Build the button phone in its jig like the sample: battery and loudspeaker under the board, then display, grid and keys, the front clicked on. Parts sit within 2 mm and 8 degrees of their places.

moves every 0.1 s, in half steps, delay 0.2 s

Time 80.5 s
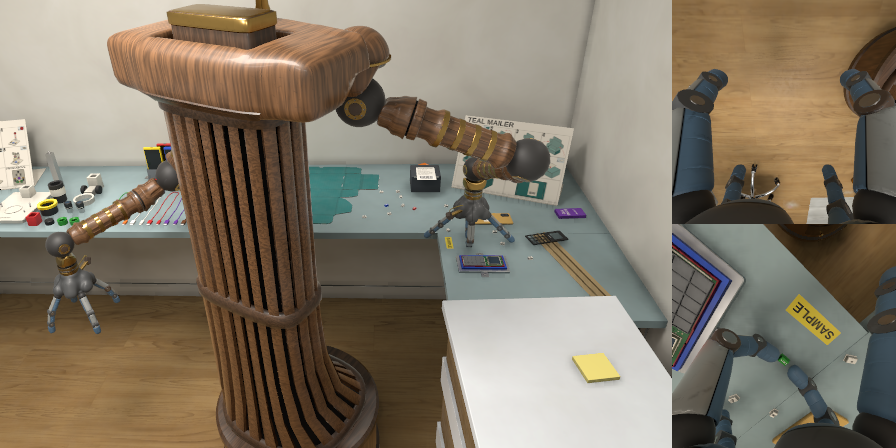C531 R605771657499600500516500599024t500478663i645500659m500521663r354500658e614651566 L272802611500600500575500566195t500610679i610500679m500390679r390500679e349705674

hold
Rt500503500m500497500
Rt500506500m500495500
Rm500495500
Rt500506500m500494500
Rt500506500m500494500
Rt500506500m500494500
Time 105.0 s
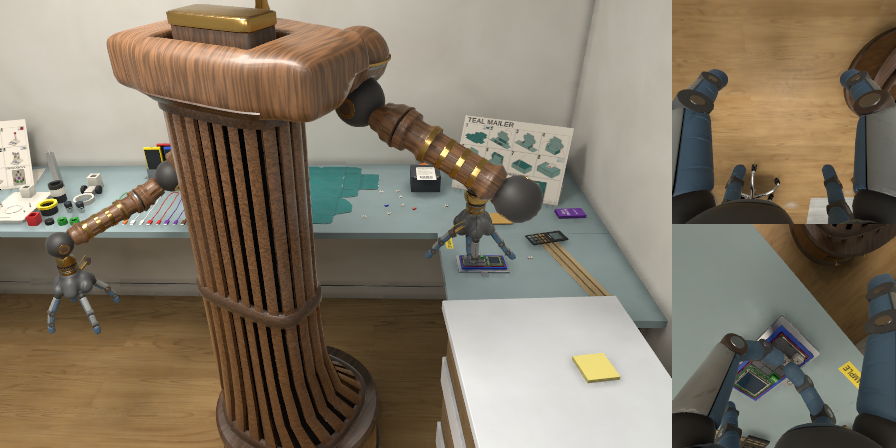C531 R599765622500600500507500600007t500487663i636500665m500514663r365500667e597657525 L272802611500600500575500566195t500610679i610500679m500390679r390500679e349705674

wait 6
Rt500501499m500499499r497500497
Rt500501500m500499500r499500500
Rt500499500m500501500
Rt500498500m500502500
R500498500t500497500m500503500r499500500
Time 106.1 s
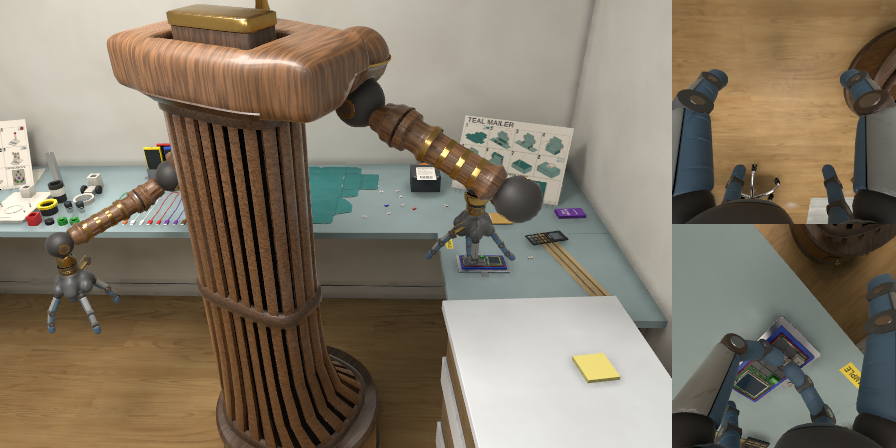C531 R599766622500600500507500600008t500487663i636500665m500514663r366500668e597657526 L272802611500600500575500566195t500610679i610500679m500390679r390500679e349705674

R498494501t500494500i504500497m500506500r495500496
R494486507i507500495r493500494
R486480519500498500500i508500494m500503500r494500495
R467484545500496500500i506500495r491500492
R449492573500494500500i503500497r491500492
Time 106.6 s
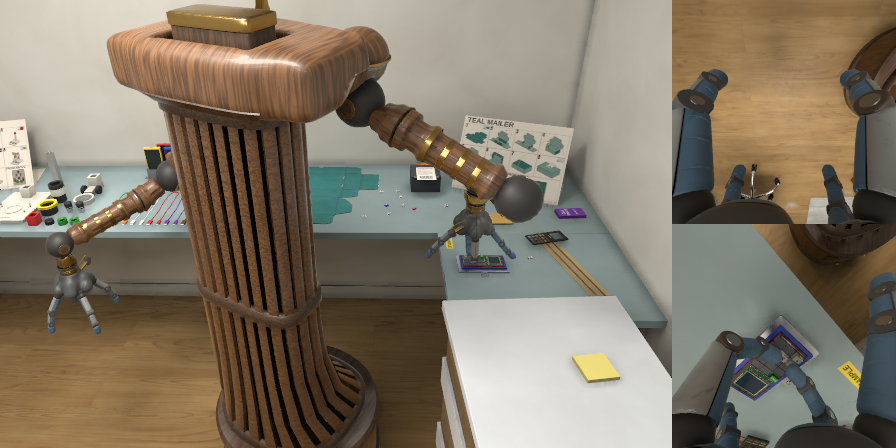C531 R599764623500600500507500600018t500481663i639500663m500519663r364500666e597656526 L272802611500600500575500566195t500610679i610500679m500390679r390500679e349705674

R437498595499490498500r495500496
R428500606499488498500i503500497r495500496
R424500610500486500500i505500496r495500496
R424500610501482502500
R424500610500478500500i503500497e510528629
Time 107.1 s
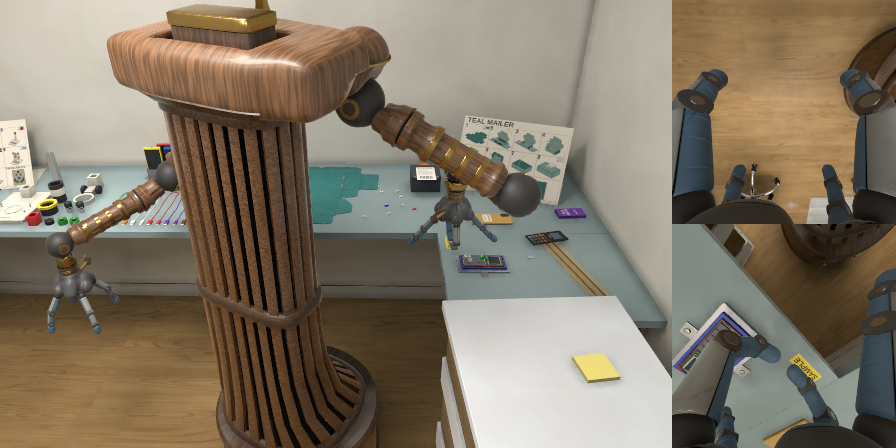C531 R585762643501600500500500600020t500480663i642500661m500520663r357500660e603664545 L272802611500600500575500566195t500610679i610500679m500390679r390500679e349705674

R424500610502478499500e504522634
R424498610502478499500
R425498607502480499500
R423498608503482501500
R425500607503484501500e469512625
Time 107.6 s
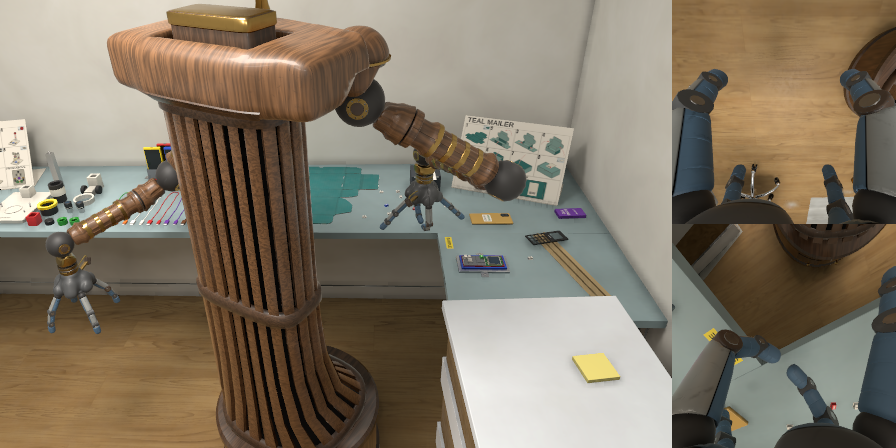C531 R564762674500600499480501598020t500480663i646500657m500520663r354500657e605672581 L272802611500600500575500566195t500610679i610500679m500390679r390500679e349705674

R427502604502488499500e463508621
R434506594502492499500e460508607
R452520569503494501500
R471530543503496501500
R489530520
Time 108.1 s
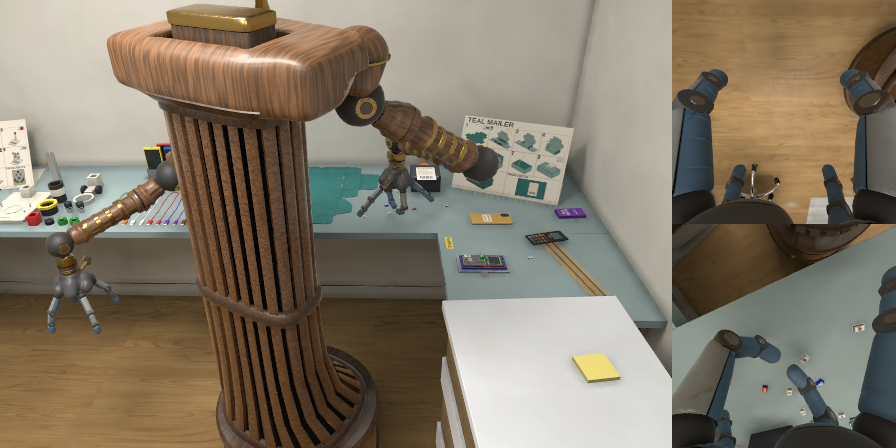C531 R544763703501600498468502595020t500480663i646500657m500520663r354500657e595676616 L272802611500600500575500566195t500610679i610500679m500390679r390500679e349705674

R502526504
R503518497
R501510497
R501504497
hold
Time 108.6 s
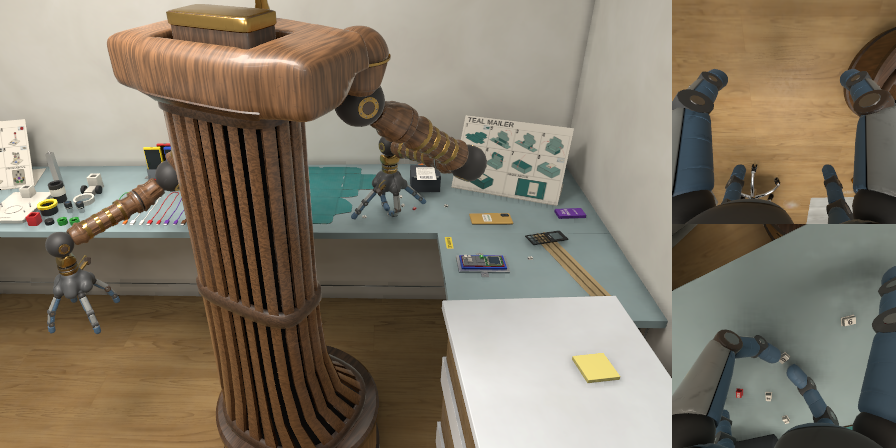C531 R540770710500600499466501594020t500480663i646500657m500520663r354500657e590679622 L272802611500600500575500566195t500610679i610500679m500390679r390500679e349705674

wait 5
R501500497
hold
hold
R501498497
hold
Rt500503500m500497500
Rt500506500m500495500
Rm500495500
